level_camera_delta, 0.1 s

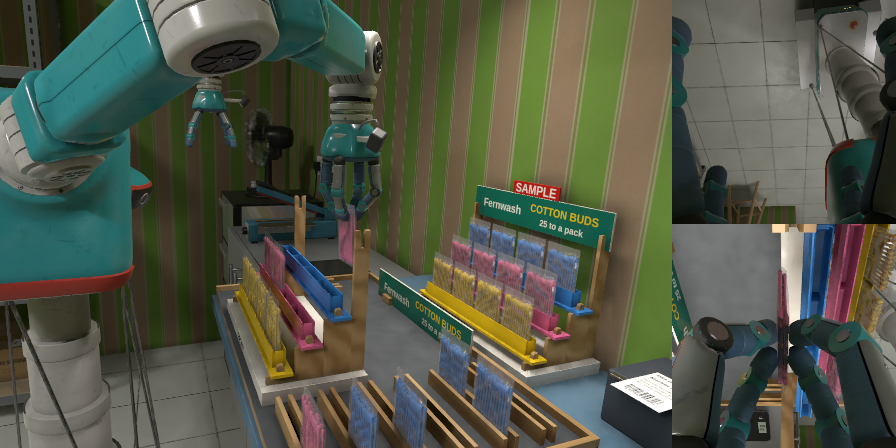R 22 122 658, 1 100 0, -91 1 42, 11, tips 0 -13 122, 12 0 122, 0 11 123, -13 0 122. L -318 51 1184, 0 100 0, 90 0 -44, 126, tips 0 73 123, 73 0 123, 0 -73 123, -73 0 123. Base. Camera 372, 1 21 98, 100 -3 0

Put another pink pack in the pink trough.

R450498509500500501489t500503499i495500497m500495497r504500498 L500500500
